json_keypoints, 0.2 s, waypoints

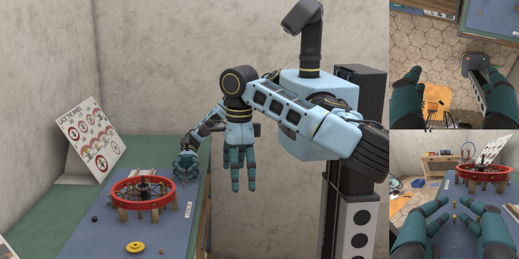R 430 -238 52, 16 97 -21, 99 -16 0, 18, tips 19 -17 131, 19 17 131, -19 17 131, -19 -17 131. L 331 340 294, 0 0 -100, 0 -100 0, 112, tips 19 66 131, 19 -66 131, -19 -66 131, -19 66 131. Base. Camera 496 1219 683, -7 -95 -30, -100 8 -2
{"right": {"points": [410.6, -354.1, 76.5, 411.2, -235.1, 51.8, 448.6, -241.4, 51.7], "thumb": [18.6, -17.1, 131.1], "index": [18.6, 17.0, 131.2], "middle": [-18.6, 17.1, 131.1], "ring": [-18.6, -17.0, 131.1]}, "left": {"points": [331.6, 339.7, 413.5, 331.3, 274.0, 293.4, 331.3, 405.7, 293.6], "thumb": [18.6, 66.1, 131.0], "index": [18.6, -66.1, 131.0], "middle": [-18.6, -66.1, 131.0], "ring": [-18.6, 66.1, 131.0]}, "base": [0.0, 0.0, 0.000]}

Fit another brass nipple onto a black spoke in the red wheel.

{"right": {"points": [410.7, -353.9, 76.3, 412.0, -235.1, 51.5, 447.8, -241.0, 51.4], "thumb": [18.6, -14.6, 131.1], "index": [18.6, 14.5, 131.2], "middle": [-18.6, 14.6, 131.1], "ring": [-18.6, -14.5, 131.1]}, "left": {"points": [331.8, 339.8, 413.4, 331.6, 274.0, 293.4, 331.6, 405.7, 293.5]}}
